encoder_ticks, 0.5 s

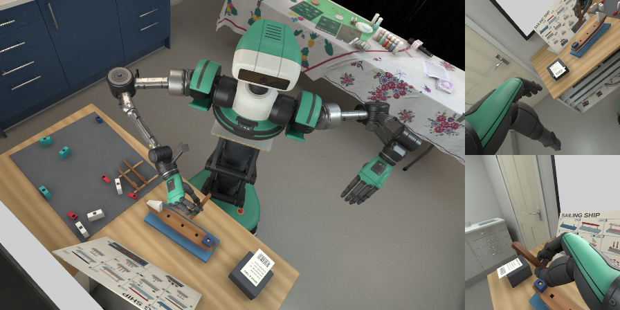R joints 92 73 -94 125 61 -11 77, 489 -70 241, 8 81 -57, 95 11 28, 5, tips 15 36 124, 24 55 125, 6 56 125, -10 43 56, -22 42 51. L joints 92 118 -50 120 124 -84 -18, 297 412 364, 0 0 -100, -87 49 1, 96, tips 15 12 123, 21 -106 124, 4 -106 125, -13 -107 122, -28 -104 102. Torso joints 245. Base. Camera 894 -8 1146, -59 -1 -81, -25 95 17
3100,2876,975,3474,2747,1919,2920,5,15,36,124,24,55,125,6,56,125,-10,43,56,-22,42,51,3100,3389,1476,3413,3459,1090,1839,96,15,12,123,21,-106,124,4,-106,125,-13,-107,122,-28,-104,102,245,0,0,2048

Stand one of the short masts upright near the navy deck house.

2686,2784,1302,3442,2278,1825,3443,0,18,56,117,21,45,121,5,47,120,-10,42,56,-21,41,51,3100,3388,1477,3412,3459,1088,1839,96,15,12,123,21,-106,124,4,-106,125,-13,-107,122,-28,-104,102,244,0,0,2048
